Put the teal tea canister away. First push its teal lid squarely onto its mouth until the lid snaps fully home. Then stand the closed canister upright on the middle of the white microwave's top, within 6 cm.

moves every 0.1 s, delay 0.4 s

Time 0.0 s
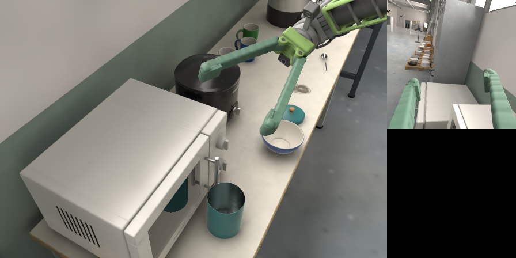C545 R517609376431514429429467563140e608546360

hold
R504505506499503499500
R510513516498507498495
R517520526498511496500
R521526532497514494495
R523529535496516494500
R524531537496517494497
R524532538497517493500
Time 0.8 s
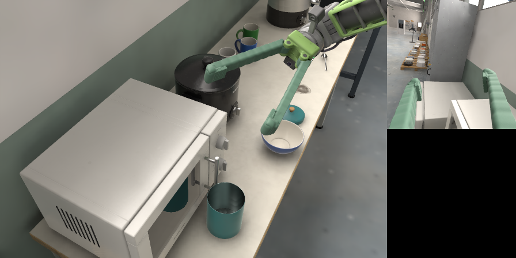C545 R521614383425514436435471570135e611547362

R523531538497517493496
R524531537496516493500
R524531538496516493497
R524531538496517493500
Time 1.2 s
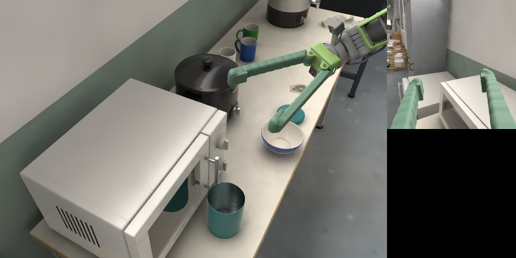C545 R530626397413517453450480585128e618547365

R524531537497517493496
R525531538497517493500
R525531538496517493496
R524531537496517493500
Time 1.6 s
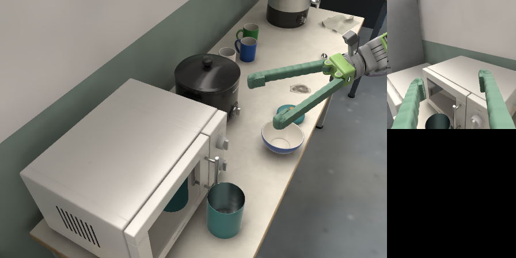C545 R541640414406523475472490595121e625549369

R524531537496518492497
R525531538496518492500
R525530537497517493496
R525531538497517493500
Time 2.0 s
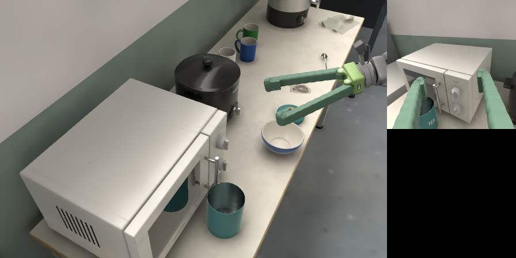C545 R552654430405531497496498600113e631552372

R525531538496518493497
R525531537496518493500
R526531537496518493496
R526531538496518493500
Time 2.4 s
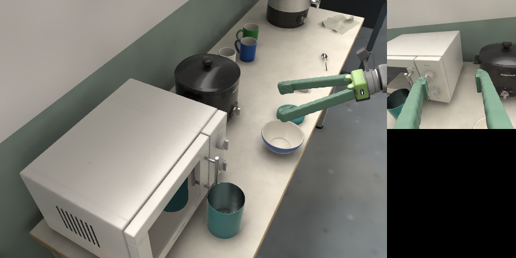C545 R563667447411541519522503598107e635554375

R525530538497518493496
R525531537497517493500
R525531537496517493497
R525530538496518493500
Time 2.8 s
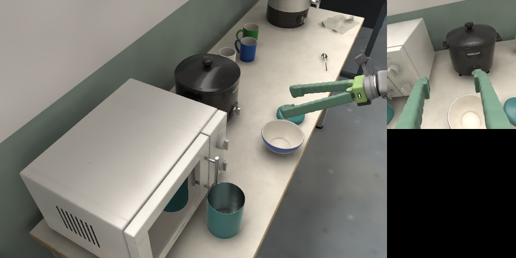C545 R575681463422551537547506588100e637558379

R525530537497518492496
R525530537497518493500
R525530537496518493500
R521526532497515494500
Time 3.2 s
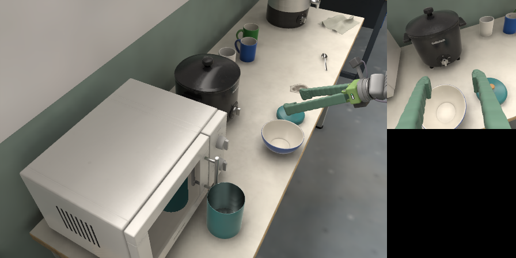C545 R586695480439560551568506573093e636564384

R515519524498512495500
R510511515499508496500
hold
R500499502
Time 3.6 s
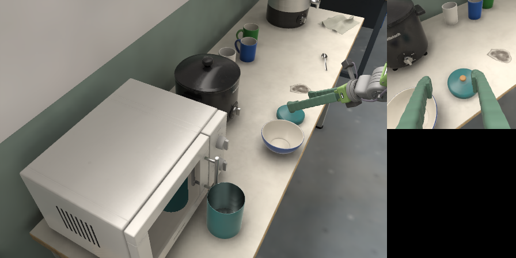C545 R598709496459569560584503554089e633571390

hold
hold
hold
R496507506500500500484
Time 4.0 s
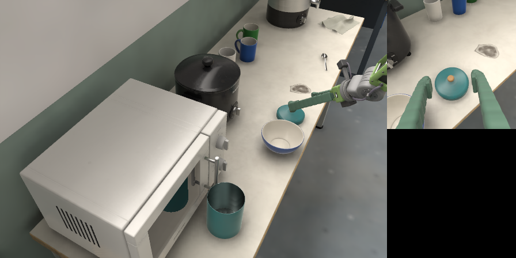C545 R601713501468571562589500546089e630576393

R492514512500500500465
R489520516
R489520516500501500460
R491519514501501500460
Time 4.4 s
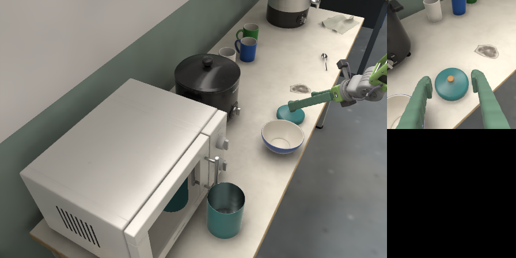C545 R601713501468571563589500546089e630576393

R492517512501500500460
R495514508500500500464
R498510505
R499505502
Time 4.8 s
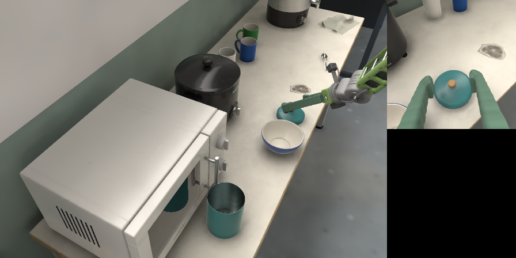C545 R596723508468571563589500545074e627587399

hold
hold
R500500500500500500462
hold
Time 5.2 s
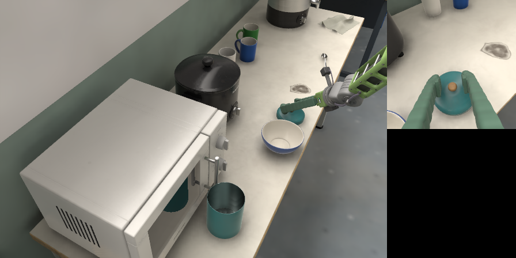C545 R595727511468571563589500545043e626591401

hold
hold
hold
hold
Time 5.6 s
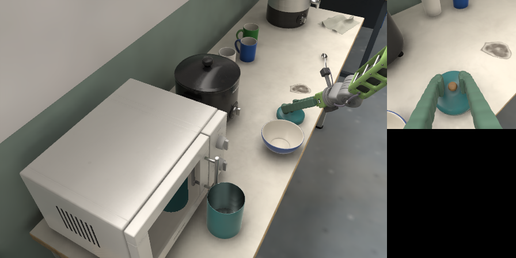C545 R595728511468571563589500545030e626592401

hold
hold
R500486500
R500471500
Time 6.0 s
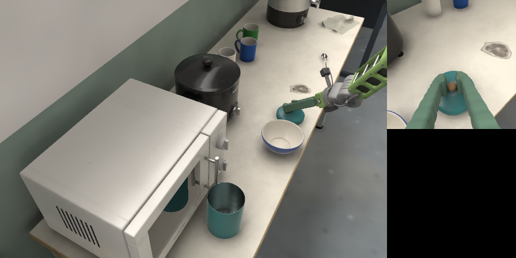C545 R595728511468571563589500545020e626592401

R501457499500500500500
R500450499
R498447497500499500500
R496448493500498500500
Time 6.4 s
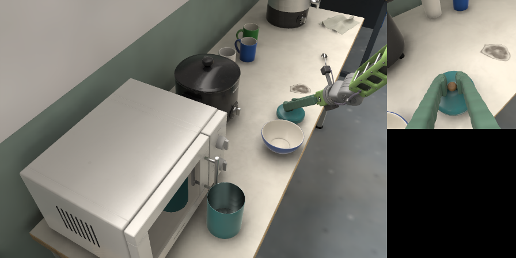C545 R595724511468571563589500545019e626590400

R492453483499497500500
R487459474499495500500
R482470464500493500500
R478482456500491501500
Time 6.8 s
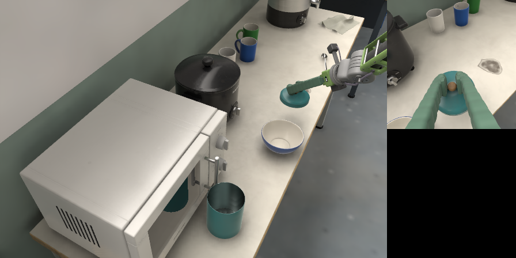C545 R594701510468571563589500546019e626575393

R475492453499491501500
R475499451499491500500
R475502450499490500500
R475502451499490500500
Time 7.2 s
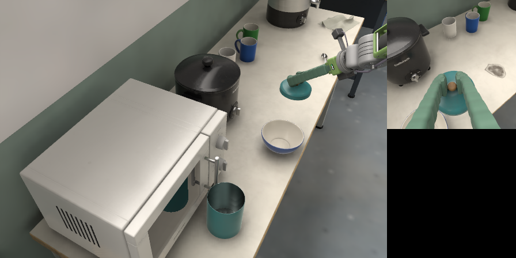C545 R587685495462570560584499554019e625557378

R475502451499490500500
R475502451499490501500
R475501451499490501500
R475502451499490500500
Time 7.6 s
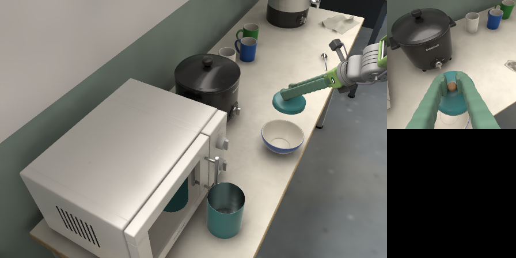C545 R577684476456571555577499563019e624551371

R476502451499490500500
R475501451500490501500
R476501451499490501500
R476501452499491500500
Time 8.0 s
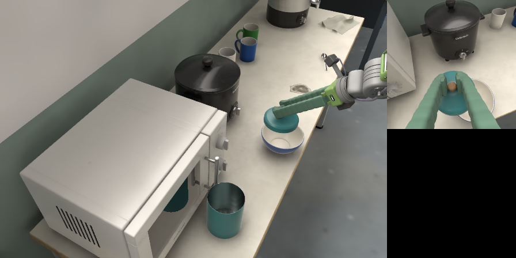C545 R566684454448571548568500574019e621546364

R476502452499491500500
R475501452500490500500
R475501451499490501500
R475501452499490501500
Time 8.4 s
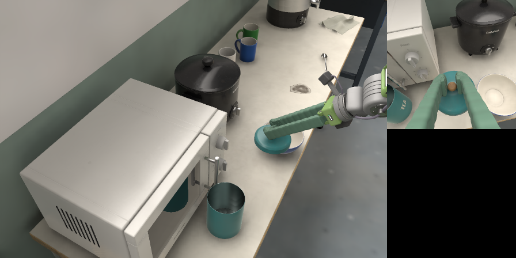C545 R554685430442571540556500583019e617541354

R472501454499490500500
R467501458499490500500
R462503464499491501500
R459504471500491501500
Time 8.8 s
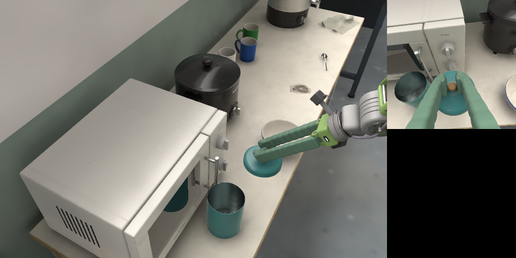C545 R544685411437571532545499589019e614539349

R463503480500493501500
R472502488499495501500
R485501495
hold
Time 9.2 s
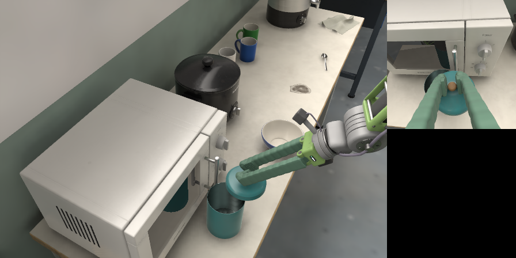C545 R529686394434571523533500594019e607538344

hold
hold
hold
hold
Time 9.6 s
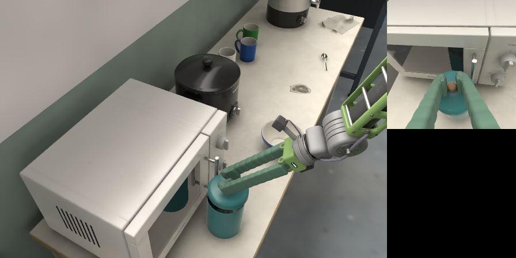C545 R519687389432571519527500596019e600540344

R499507502
R497514503
R497515503
R499512501
R501509500
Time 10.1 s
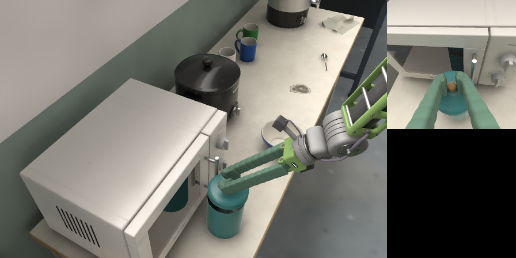C545 R519687389432571519527500596019e600541345

R500508500
R500507500
R500507500
R500508500
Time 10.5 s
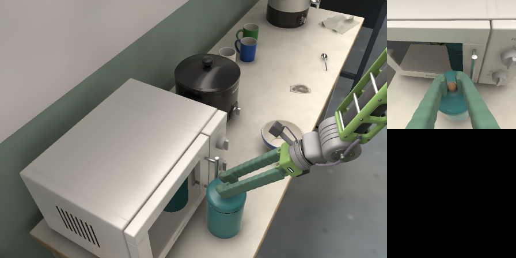C545 R518693390432571519527500596019e596544349

R499509500
R499509500
R498512501
hold
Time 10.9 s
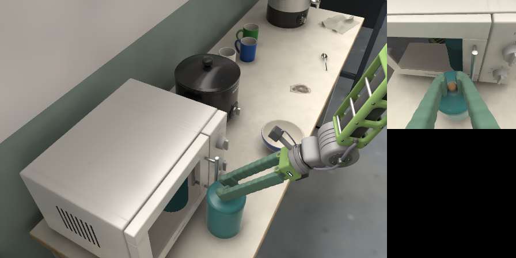C545 R518696390432571519527500596019e594546351

R498512501
R499511501500500499500
hold
hold
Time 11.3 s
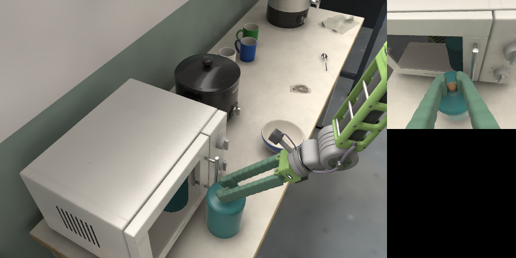C545 R518698390431570519527500596020e593548353

R500506501
R501503500500500499510
R501502500500500499508
hold
hold
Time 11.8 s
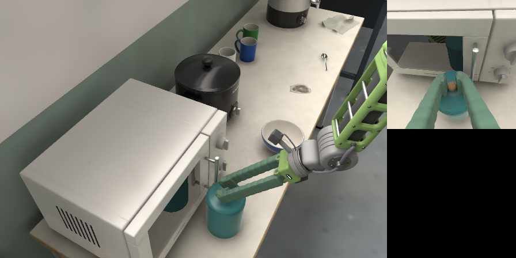C545 R518698390431570519527500596019e593548353

hold
hold
R501501499500500500533
R503499498
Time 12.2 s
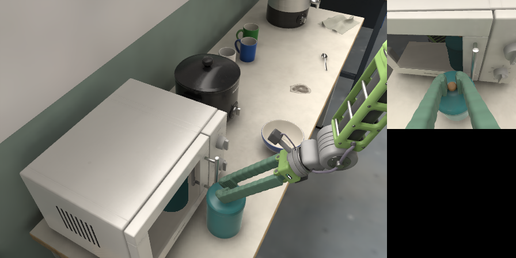C545 R518698390432570519527500596019e593547352

R506497497500500499540
R510496497500500500540
R511497497500500500540
R507500499500500500540
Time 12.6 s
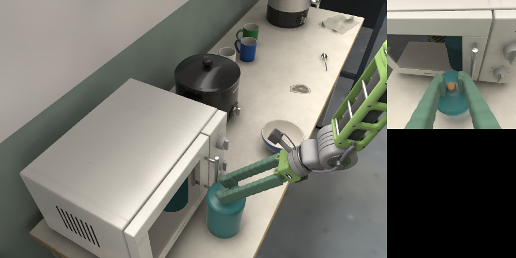C545 R518698390432570519527500596027e593547352

R502501500500500500540
R500500500500500500540
R500500500500500500540
R500500500500500500540
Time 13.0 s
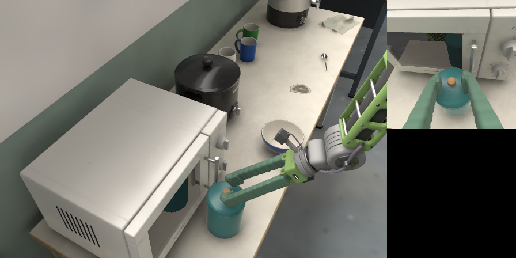C545 R522696389432571519527500596052e596545351

R500500500500500500540
R500500500500500500540
R500500500500500500538
hold
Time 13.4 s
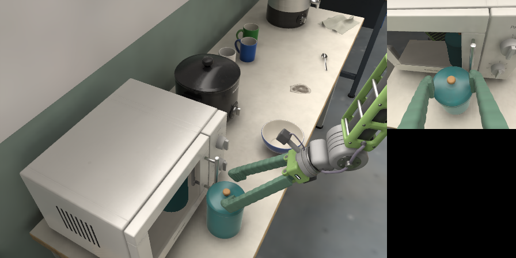C545 R522696389432571519527500596084e596545351

hold
hold
hold
hold
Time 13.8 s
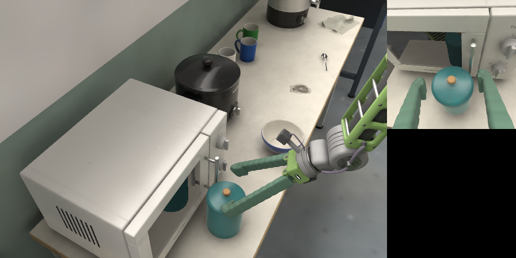C545 R522696389432571519527500596120e596545351

hold
hold
R501514500
R501528499
R499538500500500501500
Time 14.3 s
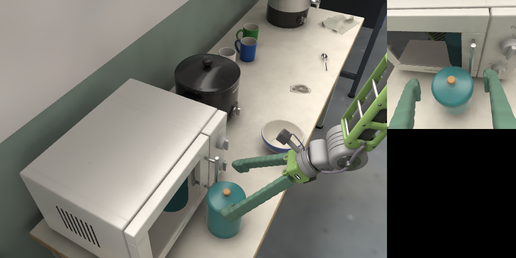C545 R522696389432571519527500596140e596545351

R498541500
R498542500500500501500
R498541500500500501500
R499533501501500501500
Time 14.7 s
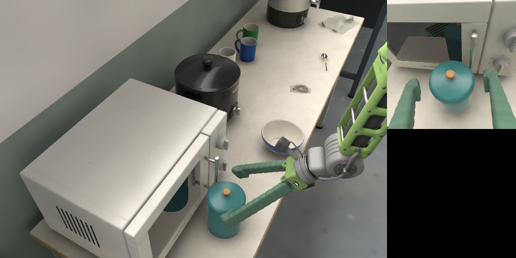C545 R522705389432571519527500596140e592550356

R500522500
R500510500
R500503499
hold
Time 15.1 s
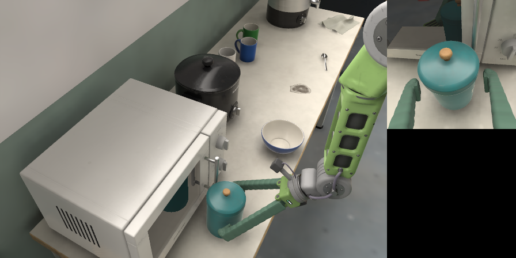C545 R522724389430569519527500596140e581570371

R500500500500500500460
R500500500500500500460
R500500500500500500460
hold
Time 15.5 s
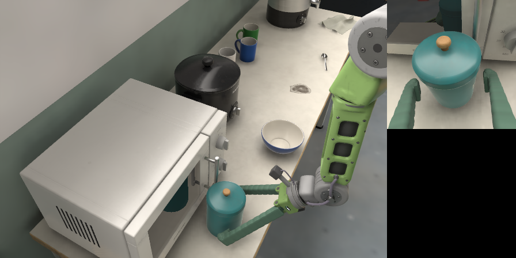C545 R522727389430569520527500596140e579573373

hold
R500500500500500500460
R500500500500500500460
R500500500500500500460
R500500500500500500460
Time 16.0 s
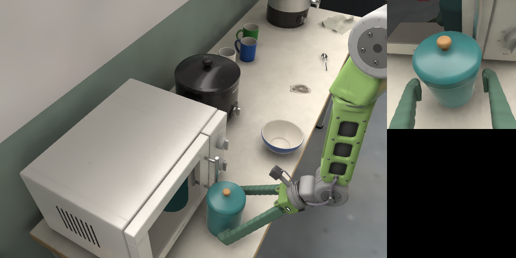C545 R522727389430569520527500596133e579573373

R500500500500500500490
R500500500500500500490
R501500500500500500490
hold
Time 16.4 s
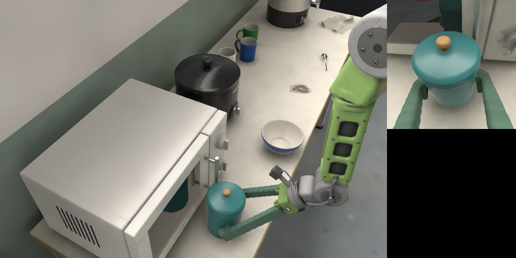C545 R521727389430569520527500596108e579573373

R500500500
hold
hold
hold
hold
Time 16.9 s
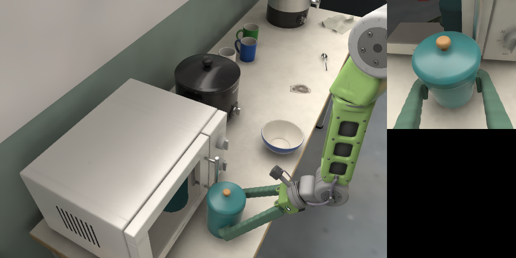C545 R522727389430569520527500596107e579573373

R501486498
R502471495
R503457493
R502449493
R501446495
R501445497
R501445499
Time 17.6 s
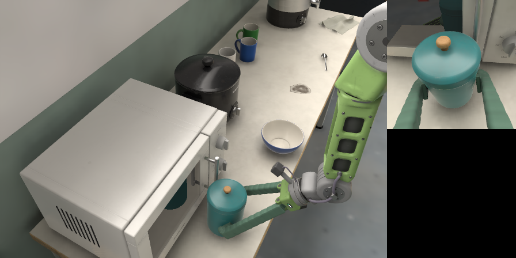C545 R522719387430569520527500596107e584562366

R500445500
R500446500
R499446501
R497446502
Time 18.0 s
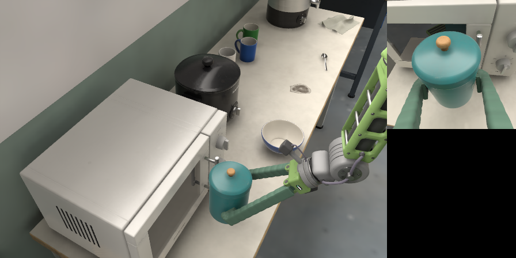C545 R523695386431569520527500596107e598542347

R493447503
R484451506
R474457511
R463469516
